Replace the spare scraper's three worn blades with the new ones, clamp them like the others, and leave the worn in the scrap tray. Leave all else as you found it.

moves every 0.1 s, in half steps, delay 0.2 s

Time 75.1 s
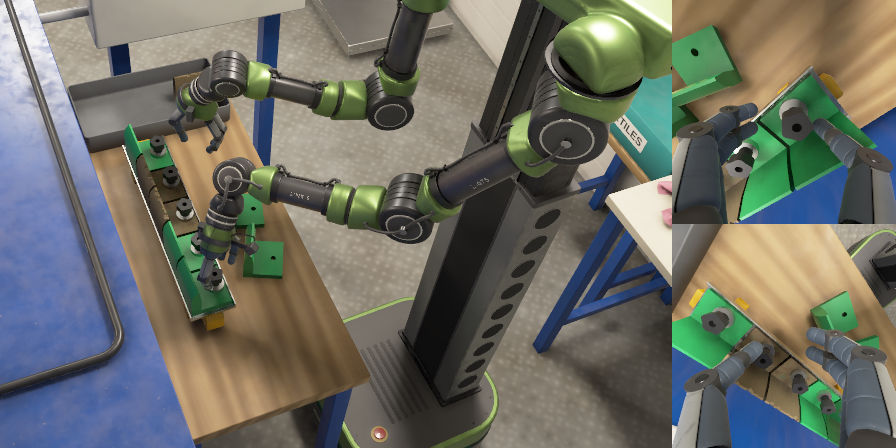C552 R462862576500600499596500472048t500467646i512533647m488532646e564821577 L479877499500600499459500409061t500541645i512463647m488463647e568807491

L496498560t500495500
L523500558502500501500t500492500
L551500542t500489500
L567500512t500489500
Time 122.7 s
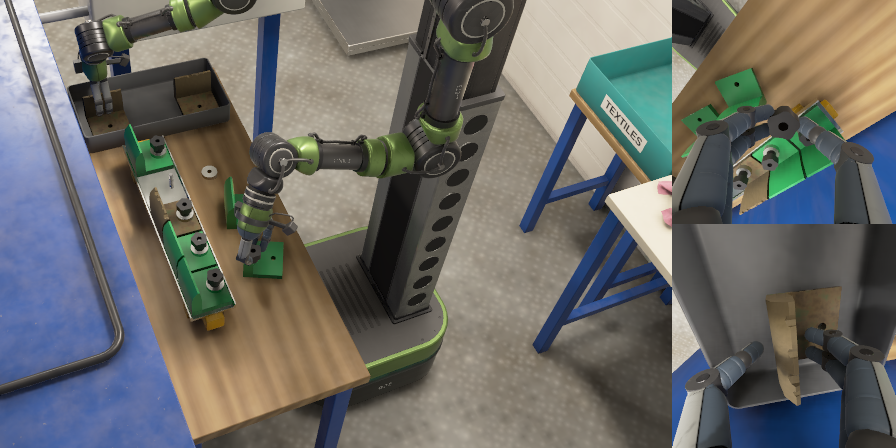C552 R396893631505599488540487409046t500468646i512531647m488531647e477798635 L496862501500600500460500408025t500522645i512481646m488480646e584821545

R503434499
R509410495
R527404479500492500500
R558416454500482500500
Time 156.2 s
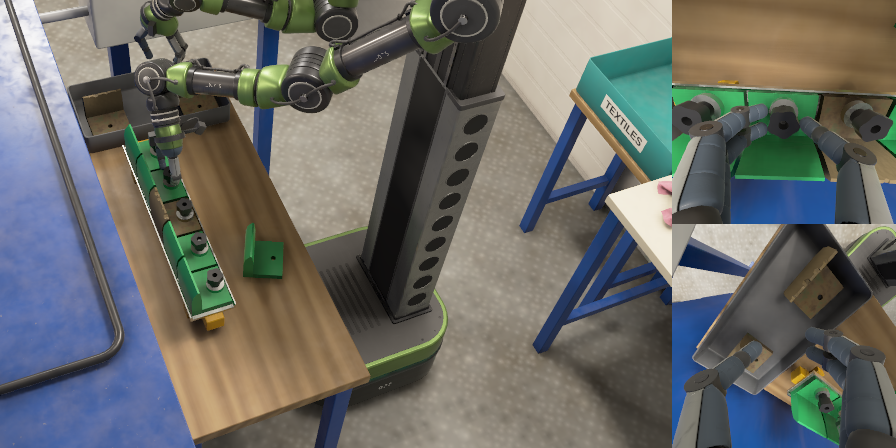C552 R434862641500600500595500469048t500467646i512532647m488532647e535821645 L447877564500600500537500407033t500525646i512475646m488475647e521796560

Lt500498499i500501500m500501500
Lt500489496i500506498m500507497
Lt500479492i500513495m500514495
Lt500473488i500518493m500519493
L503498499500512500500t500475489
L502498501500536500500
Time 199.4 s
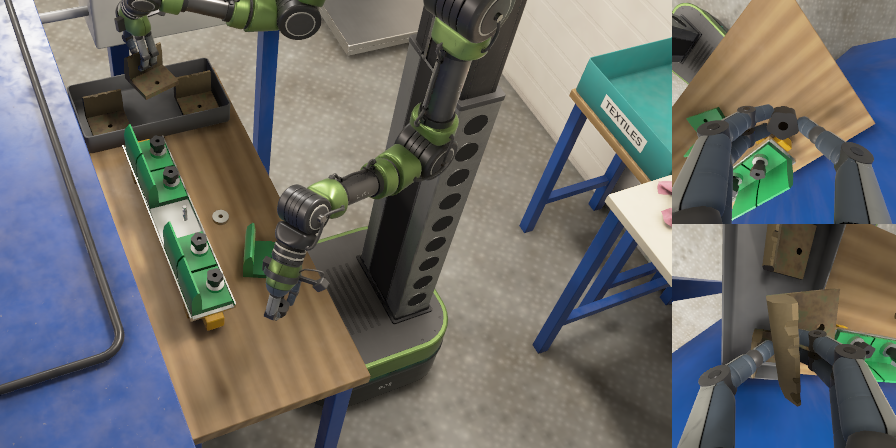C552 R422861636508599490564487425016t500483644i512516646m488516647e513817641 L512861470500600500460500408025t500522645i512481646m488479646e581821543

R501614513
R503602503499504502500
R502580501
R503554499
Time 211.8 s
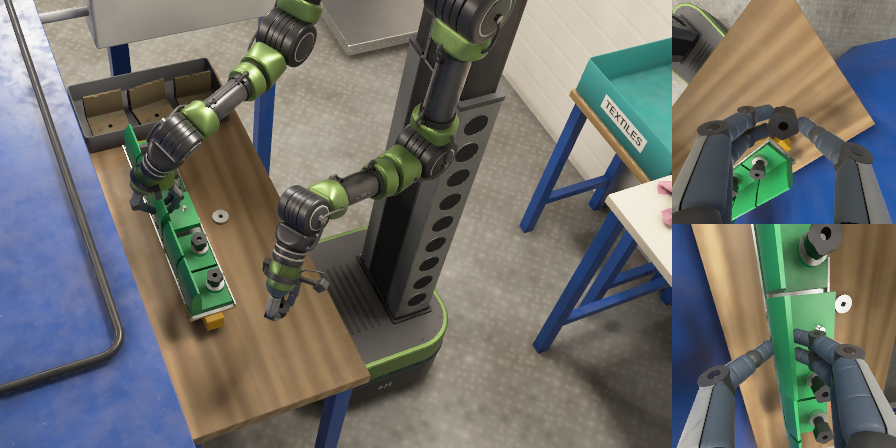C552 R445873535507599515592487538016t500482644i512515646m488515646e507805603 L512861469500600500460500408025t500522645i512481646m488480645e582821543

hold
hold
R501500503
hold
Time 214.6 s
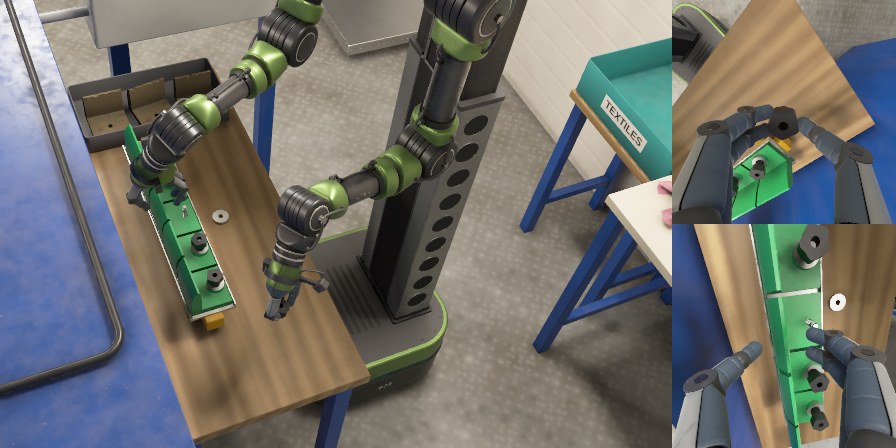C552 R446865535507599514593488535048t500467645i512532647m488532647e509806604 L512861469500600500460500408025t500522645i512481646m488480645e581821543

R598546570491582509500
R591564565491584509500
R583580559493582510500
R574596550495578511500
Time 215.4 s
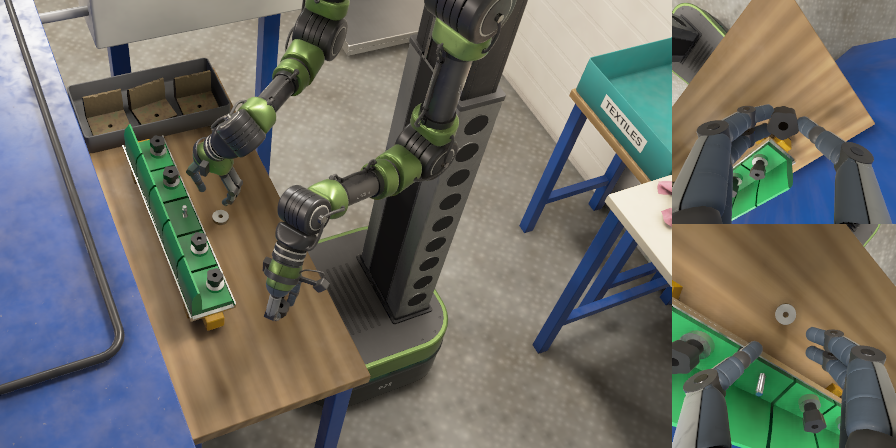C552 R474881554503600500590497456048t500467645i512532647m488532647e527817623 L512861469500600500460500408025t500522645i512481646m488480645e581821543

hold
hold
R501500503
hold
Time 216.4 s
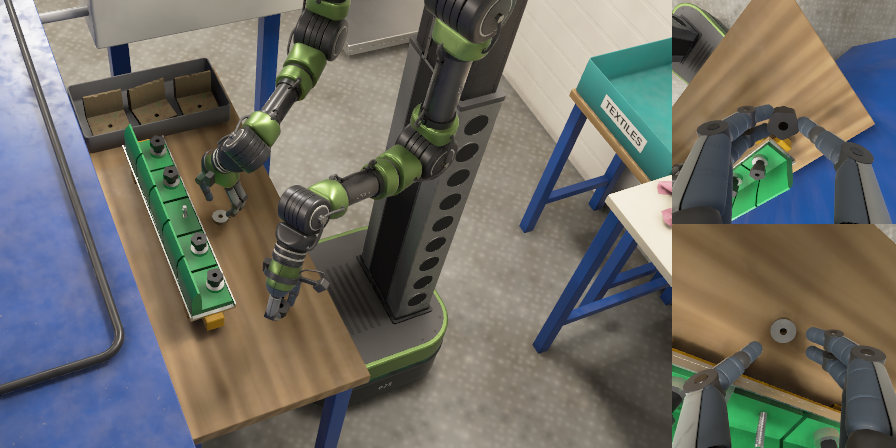C552 R476891555501600499585499447048t500467645i512532647m488532647e527817623 L512861469500600500460500408025t500522645i512481646m488480645e581821543

R501544503
R501524503
R501510503
hold
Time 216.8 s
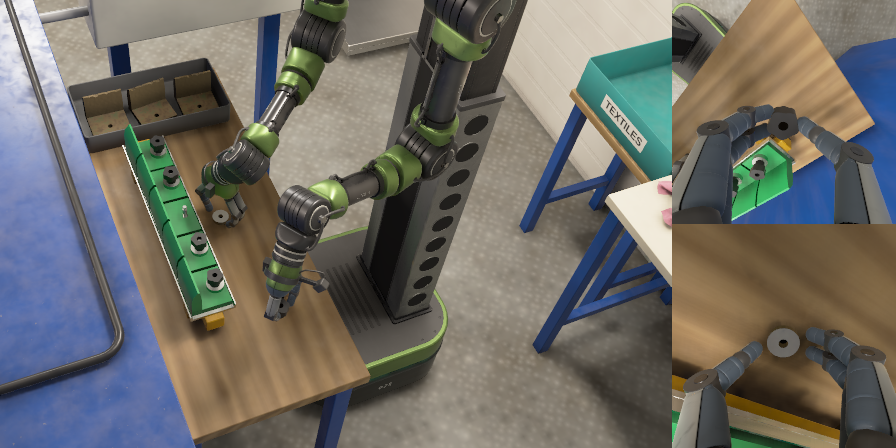C552 R476901555501600500585499447048t500467645i512532647m488532647e525816620 L512861469500600500460500408025t500522645i512481646m488480645e581821543

hold
hold
Rt500503501i500496500m500496500
Rt500504500i500495500m500495500
Rt500504500i500495500m500495500
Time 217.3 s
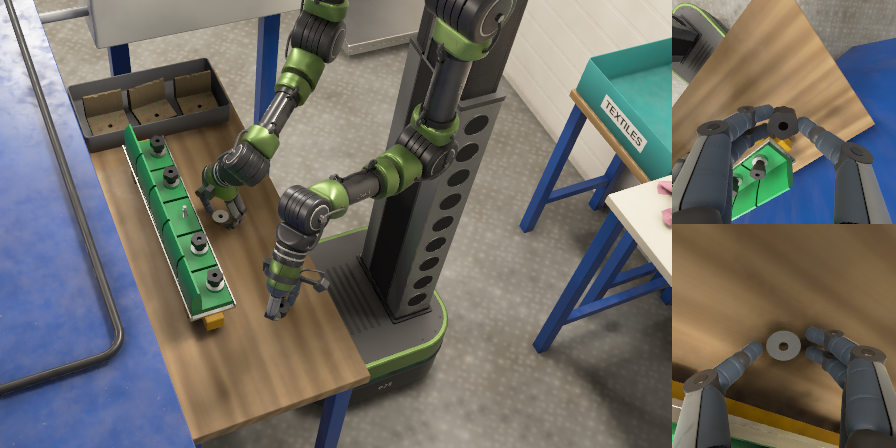C552 R476902555501600500585499447047t500467645i512532647m488532647e525816619 L512861469500600500460500408025t500522645i512481646m488480645e581821543

Rt500505500i500495500m500495500
Ri500495500m500495500
Rt500505500i500495500m500495500
Rt500505500i500495500m500495500
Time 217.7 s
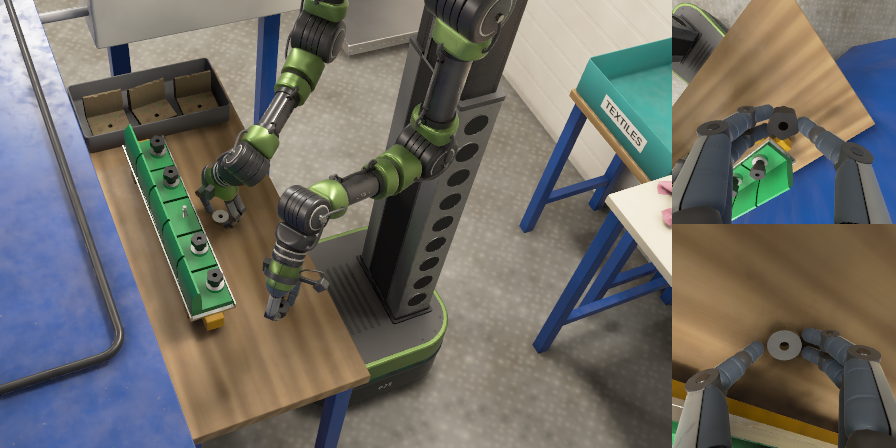C552 R476902555501600500585499447041t500469645i512527647m488526647e525816619 L512861469500600500460500408025t500522645i512481646m488480645e581821543

Rt500505500i500495500m500495500
Rt500505500i500495500m500495500
Rt500501500i500495500m500499500
Rt500504499i500498499m500498499
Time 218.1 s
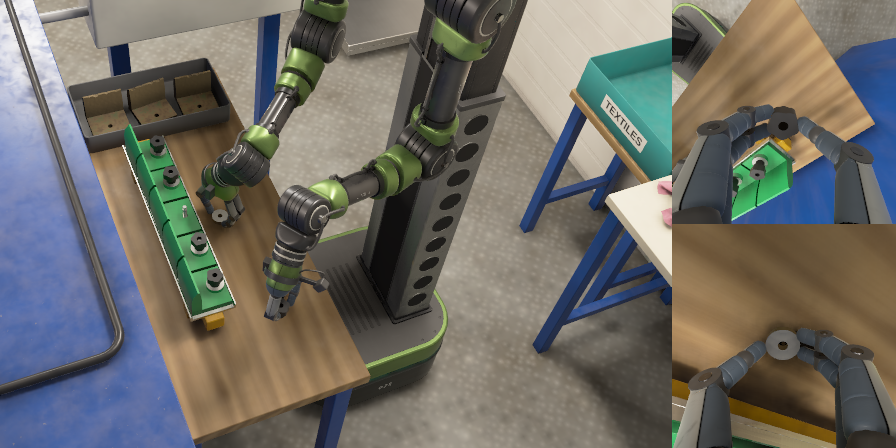C552 R476902555500600500585500447032t500472646i512521647m488521647e525816619 L512861469500600500460500408025t500522645i512481646m488480645e581821543

Rt500510497i500494498m500494498
Rt500516495i500491496m500490496
Rt500516495i500490496m500489496
R503500503
R503484503i500490497
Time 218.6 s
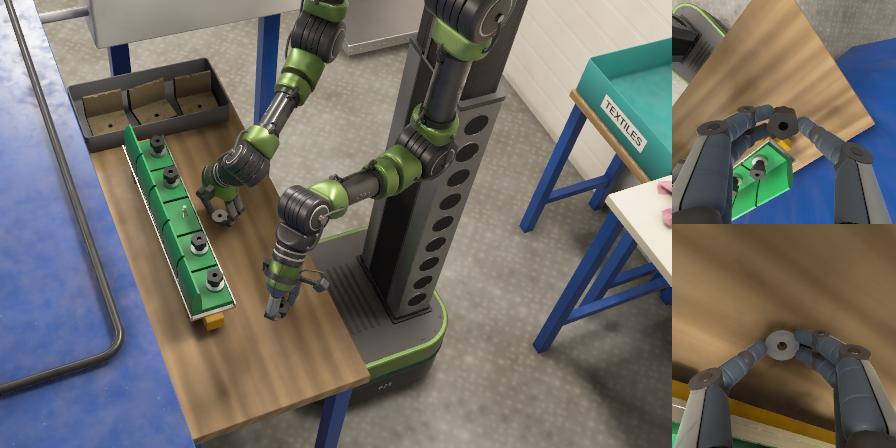C552 R476902555501600500585499447029t500473645i512519646m488519646e525816619 L512861469500600500460500408025t500522645i512481646m488480645e581821543

R499462502
R490426493500502500500t500512497i500492497m500491497
R480398487t500509498i500493498m500492498
R463382475500504500500t500510498 Lt500477490m500516494
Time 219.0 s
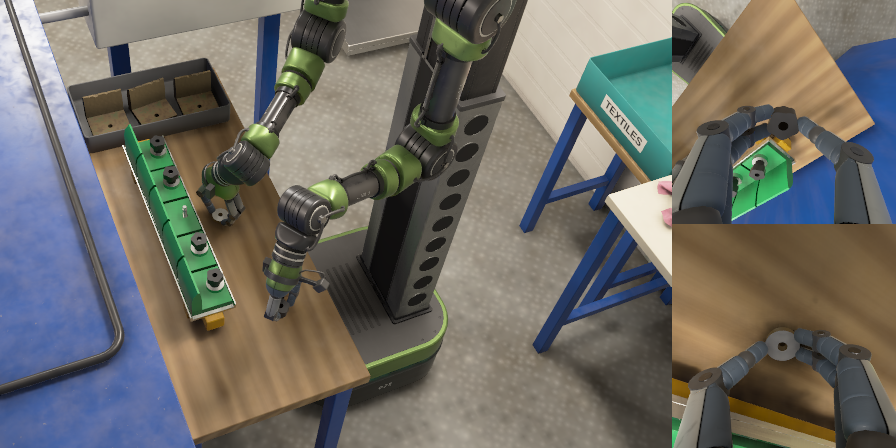C552 R476900555501600499585499447028t500474644i512519646m488519646e526817620 L512861469500600500460500408025t500522645i512481646m488480645e581821543

R446378463500504500500t500512497i500491497m500490497
R431386449500504500500t500514497i500490497m500489497
R422402443500504500500t500514496m500488496
R430440451i500489497
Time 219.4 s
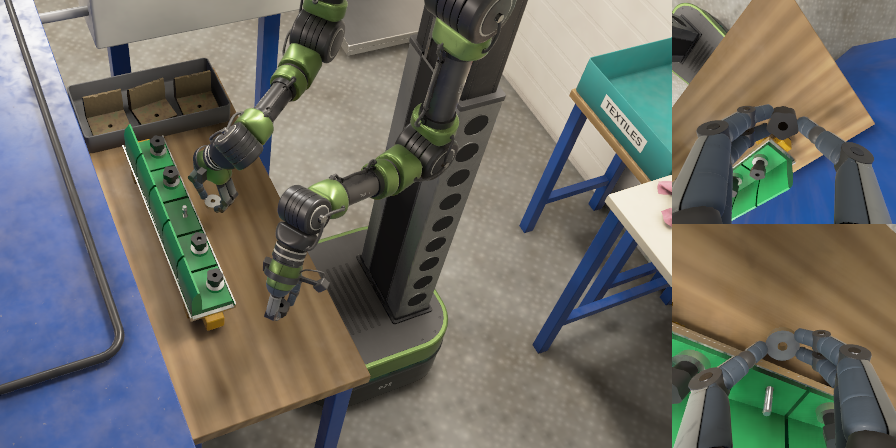C552 R471883552501600499584499445029t500474645i512519646m488520646e524816619 L512861469500600500460500408025t500522645i512480646m488479646e581821543

R446478463
R470498480
R486502492
hold
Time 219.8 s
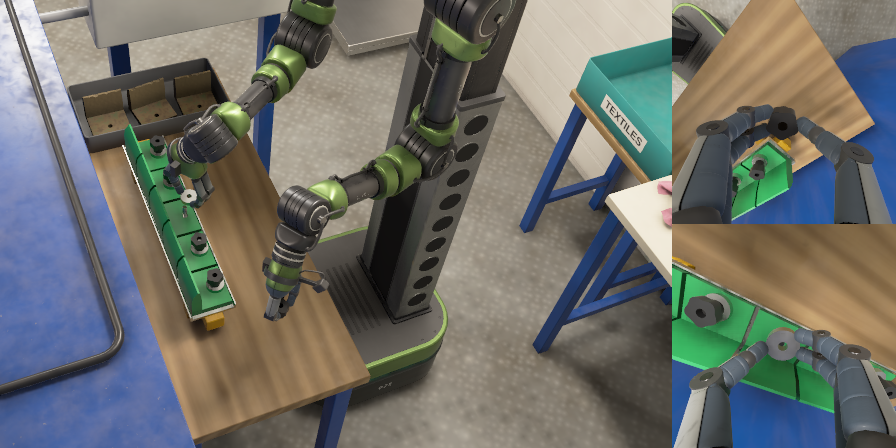C552 R459871543501600499583499444028t500474645i512519646m488520646e516811608 L512861469500600500460500408025t500522645i512480646m488479646e581821543

hold
hold
hold
hold
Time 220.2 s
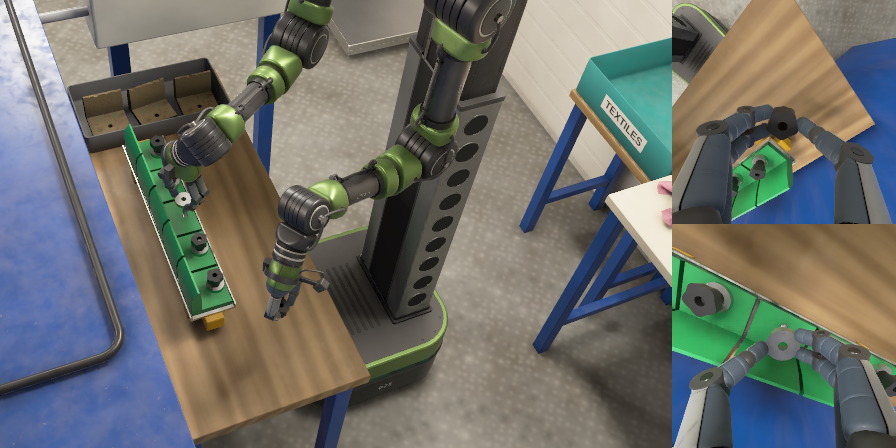C552 R457871542501600499583499444028t500474645i512519646m488520646e515809606 L512861469500600500460500408025t500521645i512480646m488479646e582821543

R504510502
R506518501
R506524501
R504524502
R501522503
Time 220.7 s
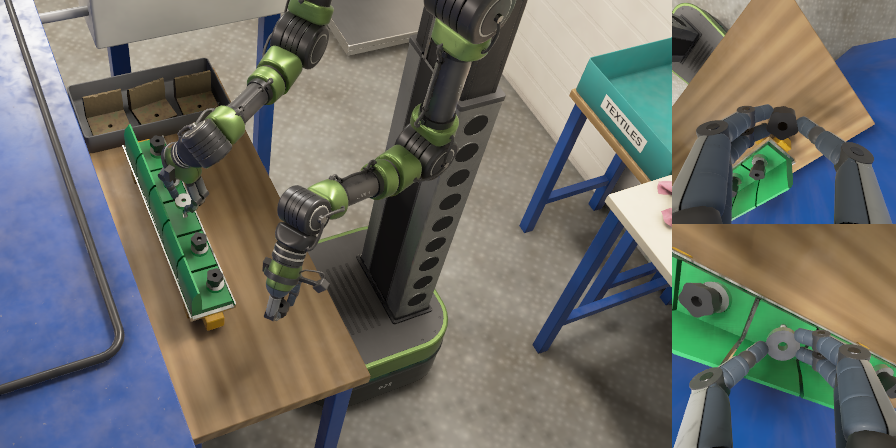C552 R457873541501600499583499444028t500474645i512519646m488520646e515809606 L512861469500600500460500408025t500521645i512480646m488479646e581821543

R501520503
R501514503
hold
hold
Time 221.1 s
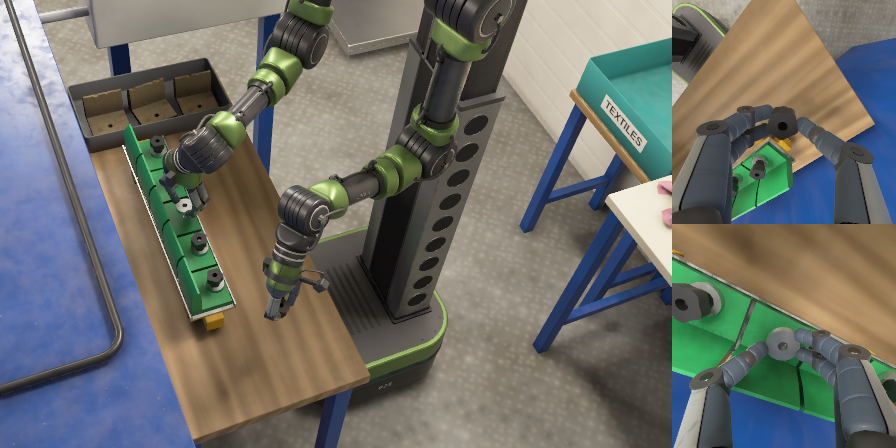C552 R457877541501600499583499444028t500474645i512519646m488520646e515809606 L512861469500600500460500408025t500521645i512480646m488479646e581821543

R501498503
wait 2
R501510503
R501522503
R501530503
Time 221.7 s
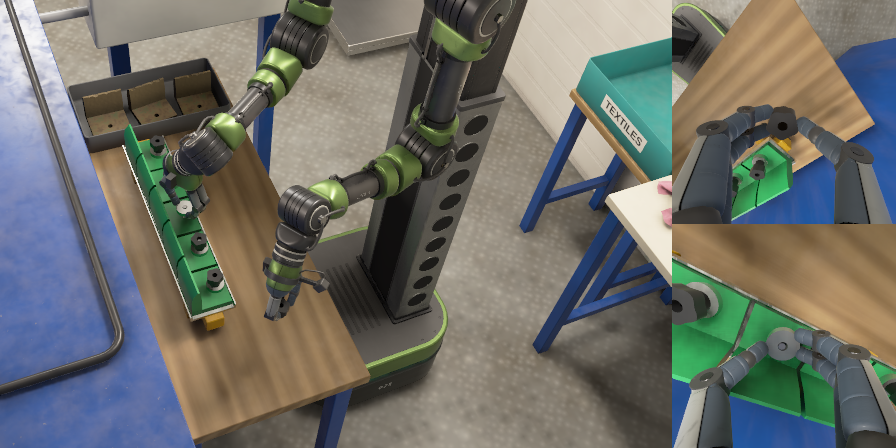C552 R457878541501600499583499444028t500474645i512519646m488520646e515809606 L512861469500600500460500408025t500521645i512480646m488479646e581821543

R501528503
R501518503
hold
hold
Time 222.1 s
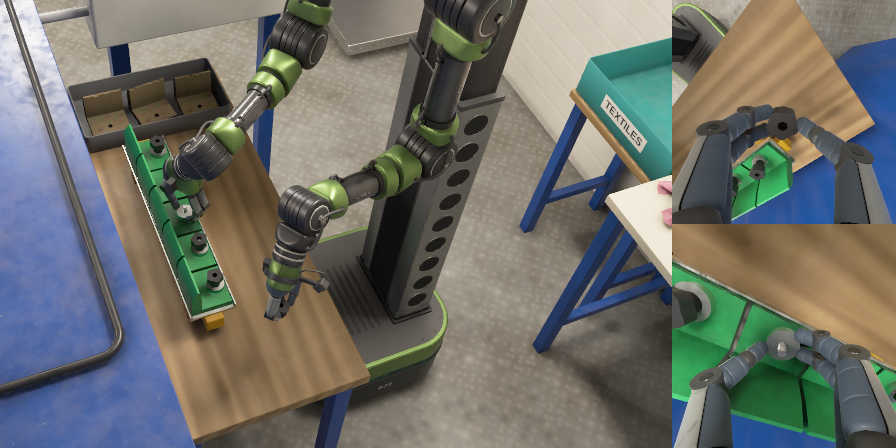C552 R457882541501600499583499444028t500474645i512519646m488520646e514808605 L512861469500600500460500408025t500521645i512480646m488479646e581821543

hold
Rt500510497i500491497m500491497
Rt500503499i500497499m500497499
Rt500499500i500501500m500501500
Rt500498500i500502500m500502500
Rt500497500i500503500m500503500
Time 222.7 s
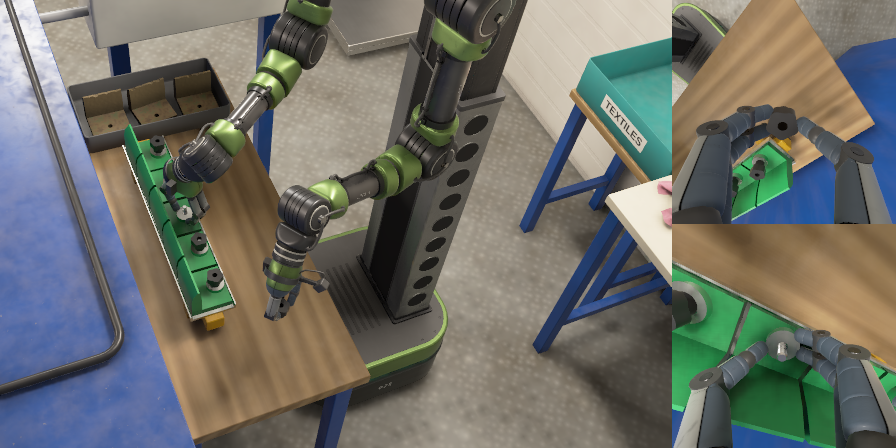C552 R457883541501600499583499444029t500473645i512520646m488520646e514808605 L512861469500600500460500408025t500521645i512480646m488479646e581821543

Rt500496500i500504500m500504500
Rt500492500i500511500m500510500
Rt500491500
Rt500495501
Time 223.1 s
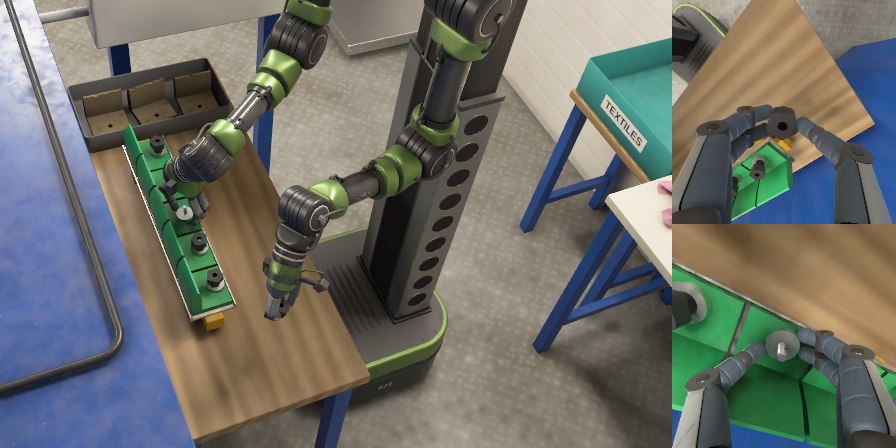C552 R457883541501600499583499444037t500469645i512524647m488524647e514808605 L512861469500600500460500408025t500521645i512480646m488479646e581821543

Rt500500501
Rt500503500
Ri500498500m500498500
R501496503t500507499i500494499m500495499 L499498506
R501478503t500510498i500491498m500492498 L488498521500498500500
R502458505t500500501i500502500m500502500 L473498541500494500500
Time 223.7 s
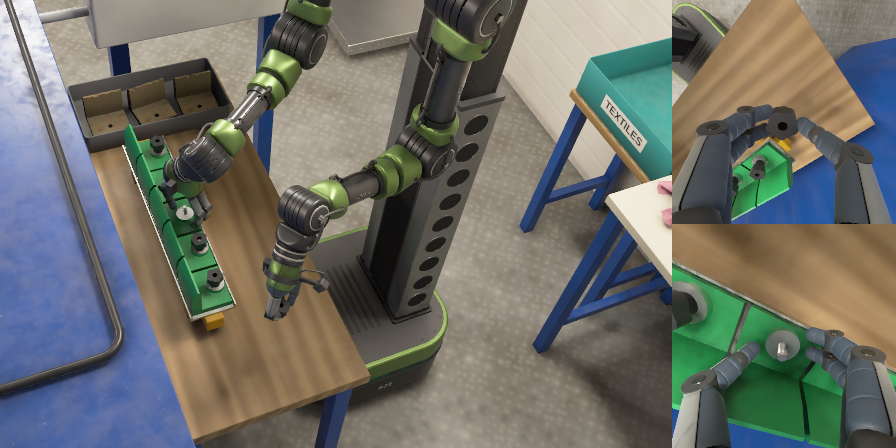C552 R457883541501600499583499444050t500465645i512532647m488531647e514808605 L512861469500600500460500408025t500521645i512480646m488479646e581821543

R499442522t500497501 L453496567500488500500
R495436546500498500500 L435496591500482500500
R486442579500494500500 L421496607500476500500
R482452608500490500500t500499500 L416496614500470500500
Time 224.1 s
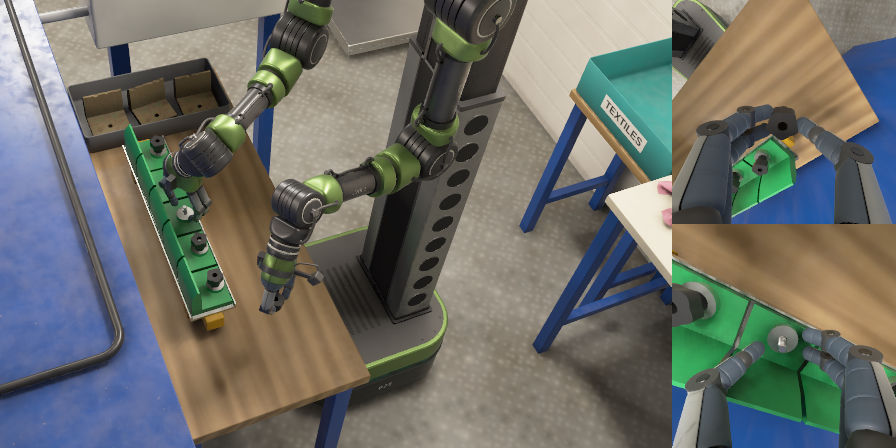C552 R457878542501600499583499444044t500469645i512530646m488529646e515809606 L508861474501600500463500407025t500521645i512480646m488479646e581821543

R479464626500488500500 L414496615499466502500
R479470635502486501500 L416496616499464502500
R478476637502484501500 L416498616500464500500
R478478637502482501500 L416500614502462501500
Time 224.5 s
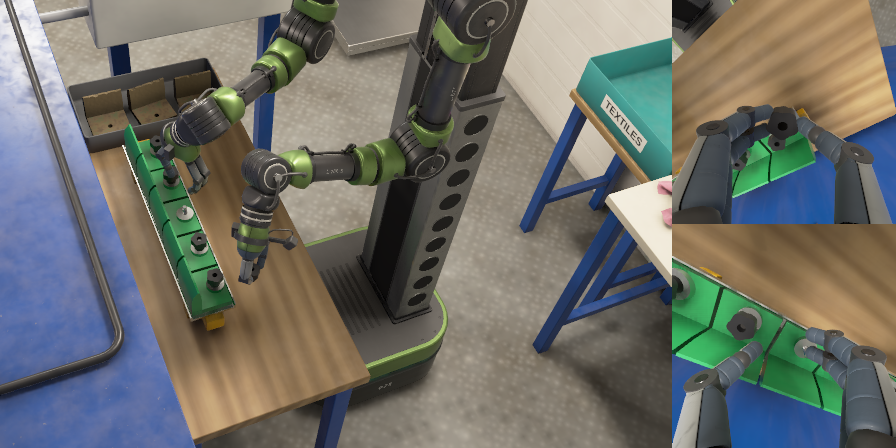C552 R455870557501600499585498448047t500467645i512532646m488531646e519815619 L495861492501600500478500403025t500521645i512480646m488479646e577820542

R478480637502482501500 L416502614502462501500
R478482637502482501500 L416502614500464500500
R480482638502484501500 L416504614500466500500
R481484636501484503500 L416506614500468500500
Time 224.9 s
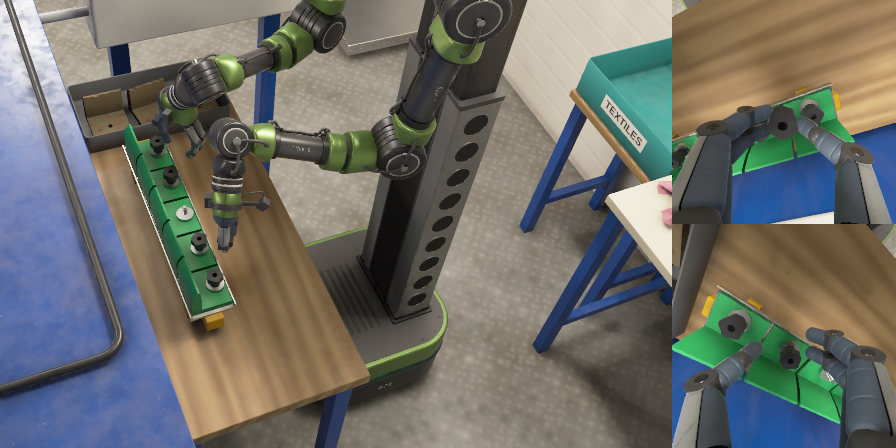C552 R451866579501600499590499456047t500467645i512532646m488531646e526819633 L480861511500600500499500400025t500521645i512480646m488479646e565819542

R479484635501486503500 L417510612502470501500
R480486629501488503500 L421514607502474501500
R483486611502492501500 L438522586502480501500
R489490585502494501500 L458528560502486501500
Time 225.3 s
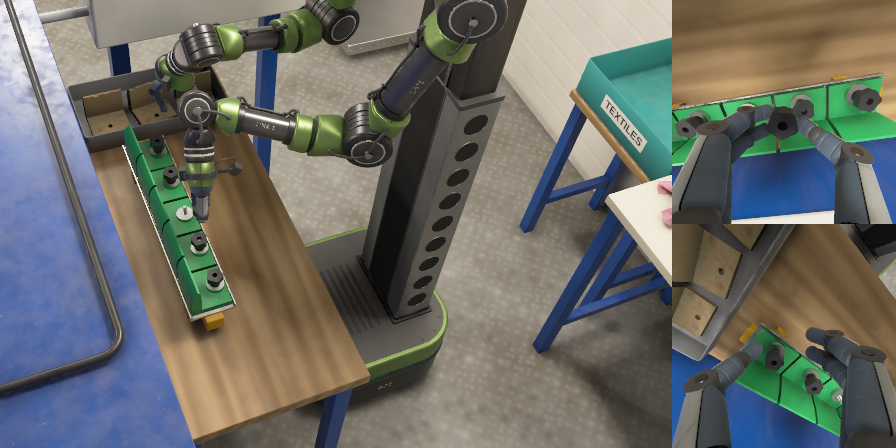C552 R447863602501600500594499465047t500467645i512532646m488531646e534821643 L466863530501600499518499402025t500521645i512480646m488479646e549814545

R494494552 L479522532
hold
hold
hold
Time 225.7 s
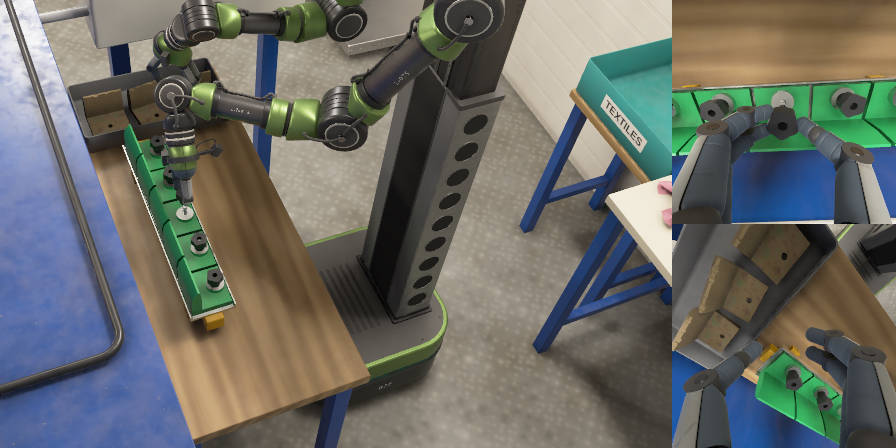C552 R444862618501600500595499469047t500467645i512532646m488531646e539821646 L457867542501600500527500404025t500521645i512480646m488479646e538809549

hold
R503498499
L503500499
R503498497 L502500496
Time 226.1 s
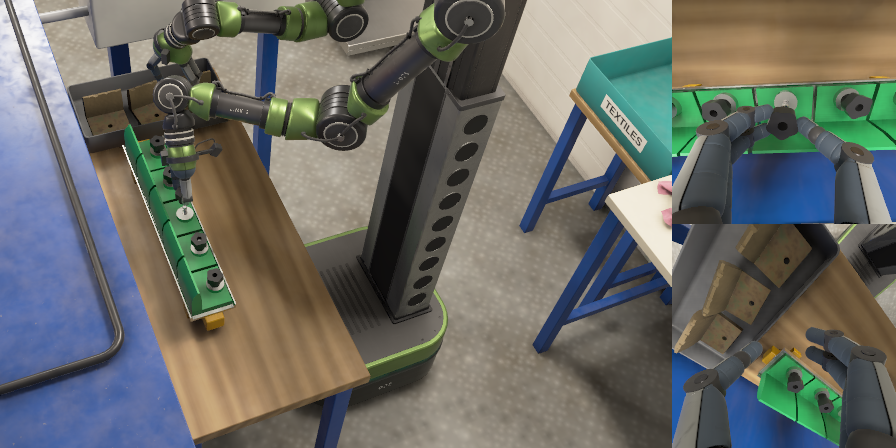C552 R444862619500600500595500469047t500467645i512532646m488531646e539821646 L457867542500600500528500404025t500521645i512480646m488479646e538809549

L502500495
hold
R503498497
hold
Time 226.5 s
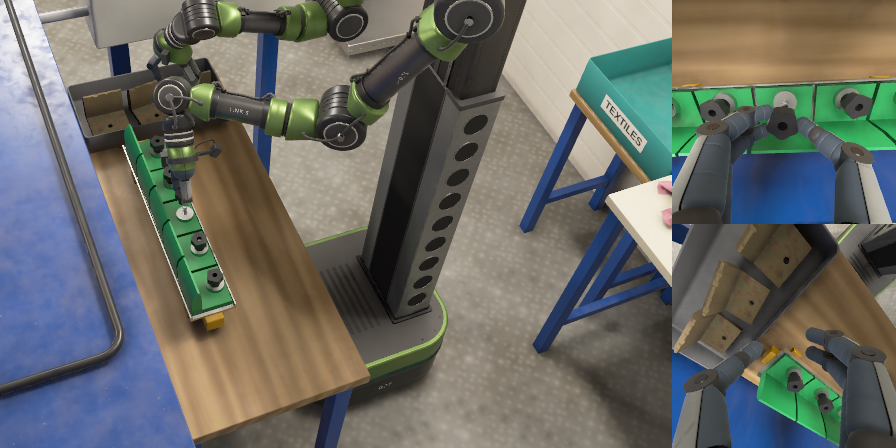C552 R444862618500600500595500469047t500467645i512532646m488531646e539821646 L457868542500600500528500404025t500521645i512480646m488479646e538809549

hold
hold
L504508500
L506518501
L506524501
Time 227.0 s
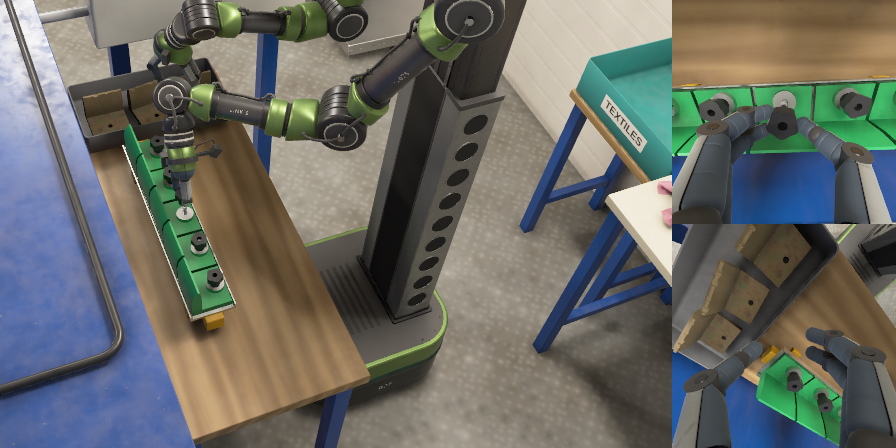C552 R444862618500600500595500469047t500467645i512532646m488531646e539821646 L457868542500600500528500404025t500521645i512480646m488479646e538809549

L506524501
L504522500
L503522499
L503522499
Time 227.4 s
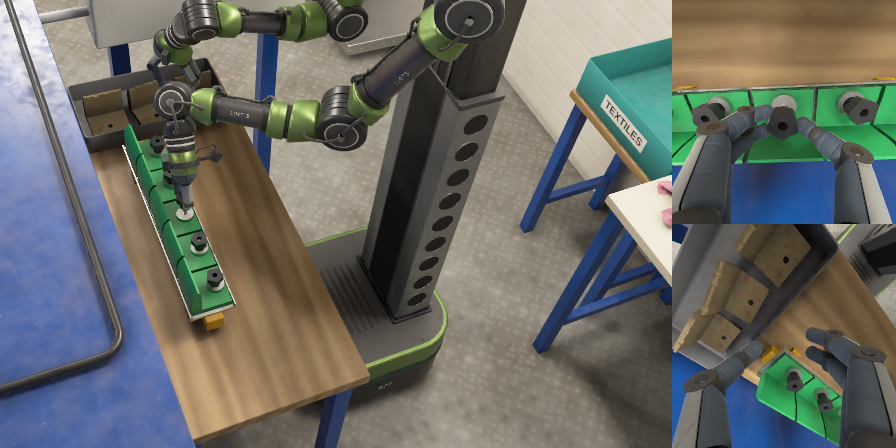C552 R444862618500600500595500469047t500467645i512532646m488531646e539821646 L457871542500600500528500404025t500521645i512480646m488479646e538809549

L503522499500506500500
L503516499500526500500
L503510499500552500500
L503502499499570502500
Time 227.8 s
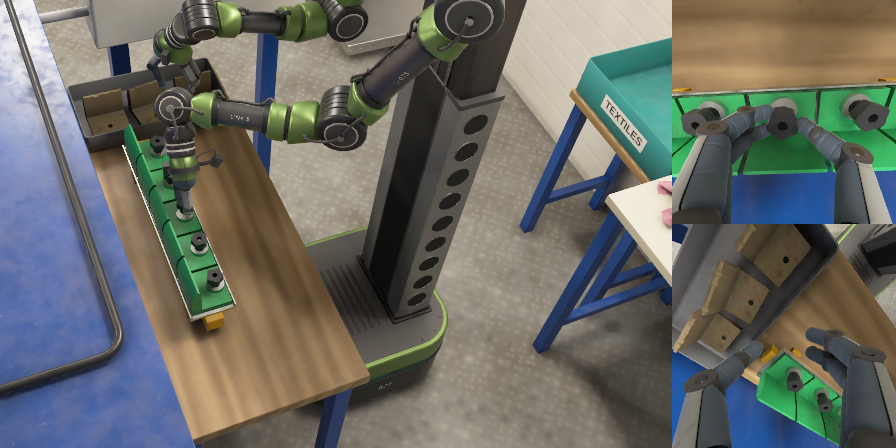C552 R444862618500600500595500469047t500467645i512532646m488531646e539821646 L457875542500600500526500403025t500521645i512480646m488479646e538809549

L504500500499578502500
L504500500499580502500
L503500499498578499500
L504500500498556499500
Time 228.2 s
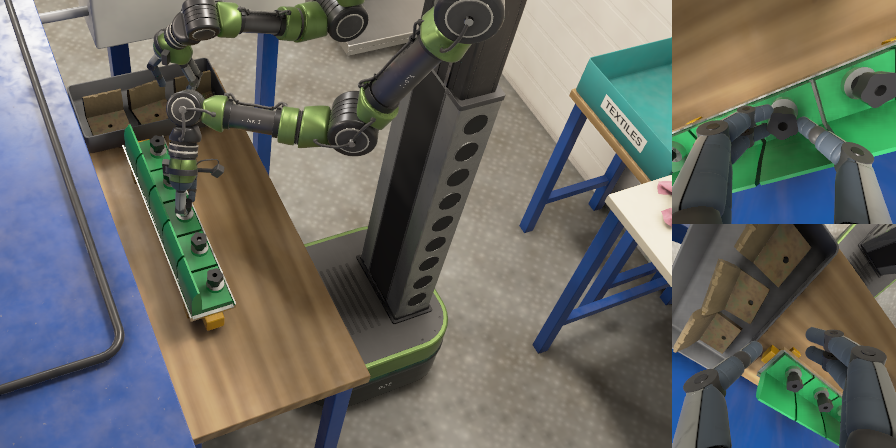C552 R444861618500600500595500469047t500467645i512532646m488531646e539821646 L457876541500600500488500401025t500522645i512480646m488479646e544812549

R502498501 L504500500
hold
hold
hold
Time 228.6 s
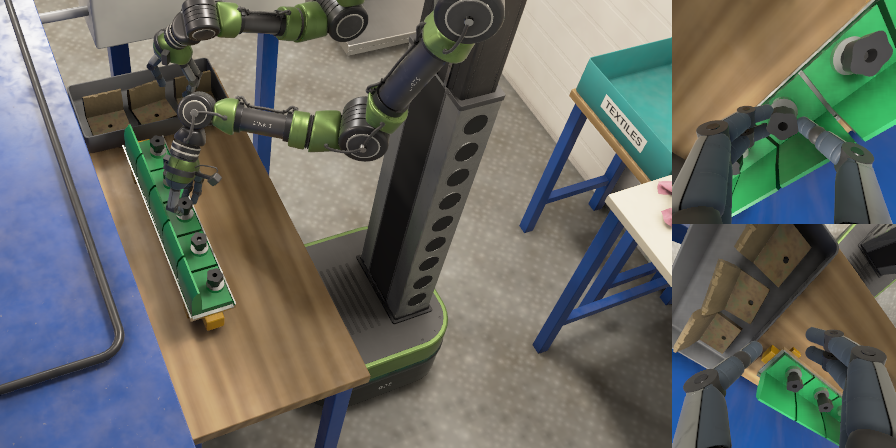C552 R444862618500600500595500469047t500467645i512532646m488531646e539821646 L457876541501600500460500409025t500522645i512480646m488479645e550815548

Lt500483494i500515495m500513496
L505500502t500494499i500505499m500505499
Lt500501500i500499500m500499500
L506500505t500502500i500498500m500498500
L508500508t500502499i500496500m500496500
L508500512t500502499i500495500m500495500
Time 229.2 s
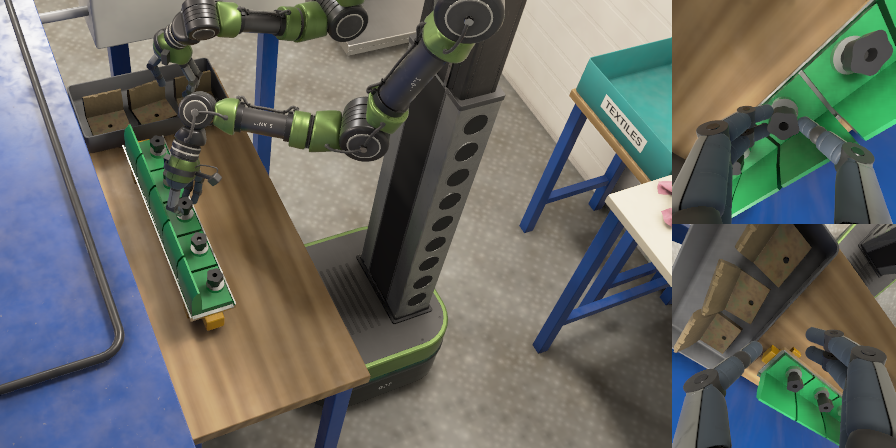C552 R444861618500600500595500469047t500467645i512532646m488531646e539821646 L457876542501600500459500409027t500524645i512480646m488479646e550815548

L508500517t500511500i500487501m500488501
L509502519t500514500i500486500m500487501
L509502519t500513500i500489500
L506502520t500507500i500494500
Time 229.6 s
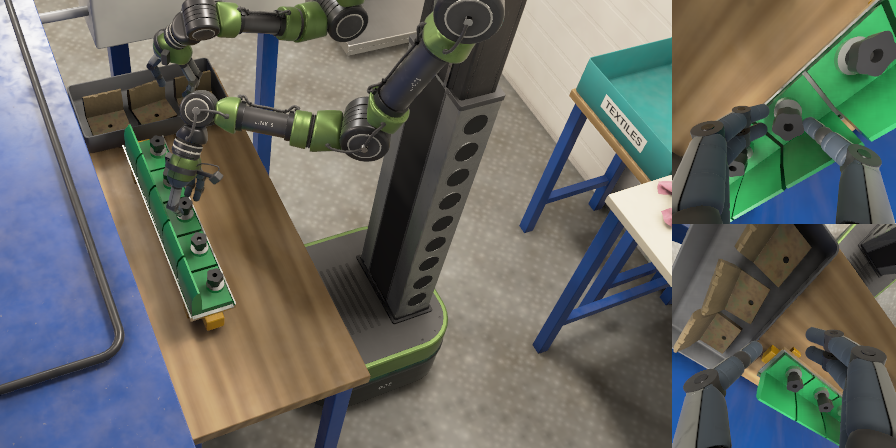C552 R444861618500600500595500469047t500467645i512532646m488531646e539821646 L458876543501600499459500409041t500531645i512474647m488472646e551815548

L494500528t500500501
L483500538t500497500
L488500552t500494500m500499500
L507500558t500491500
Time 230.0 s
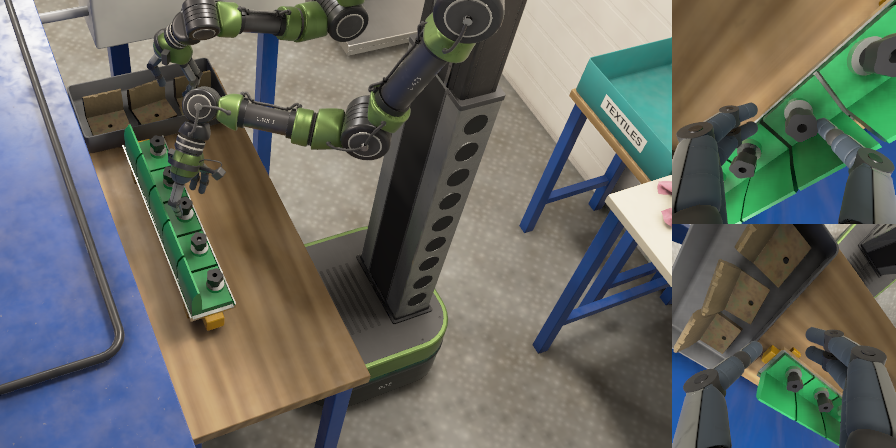C552 R444861618500600500595500469047t500467645i512532646m488531646e539821646 L459877546501600499459500409064t500544645i512463647m488463647e551815549

L535500549t500488500
L559500529500500500500t500486500
L570502496t500486499
L565502463t500492499
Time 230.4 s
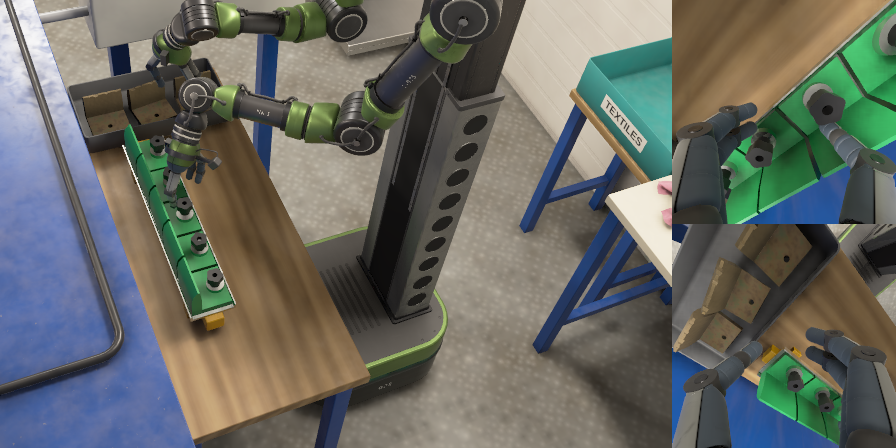C552 R444862618501600501595500469047t500467645i512532646m488531646e539821646 L456877555500600500458499409067t500547646i512463647m488462647e549814552

L532500442
R501500494500500500500 L499502438t500502500
L466502454t500505501
L445502476t500509501
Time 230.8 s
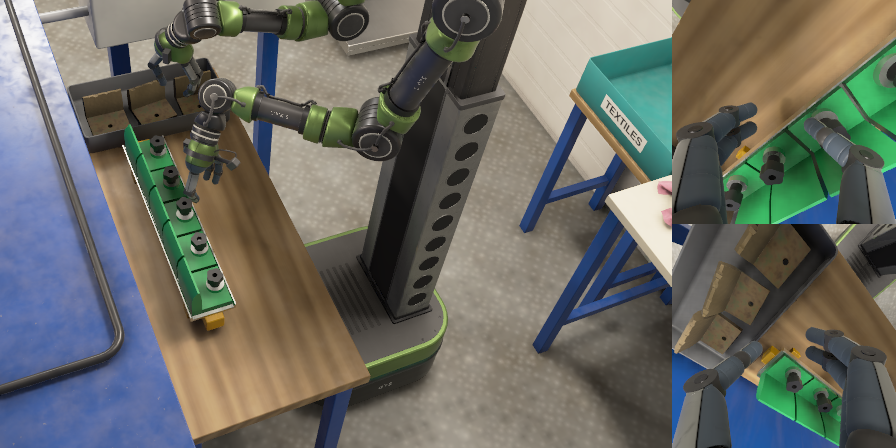C552 R445861619500600500595500469047t500467645i512532646m488531646e539821646 L466877552500600499459499409051t500531645i512463647m488462647e558817550

L439500508t500511501
L441498539t500510501
L469500559
L502498564t500497500
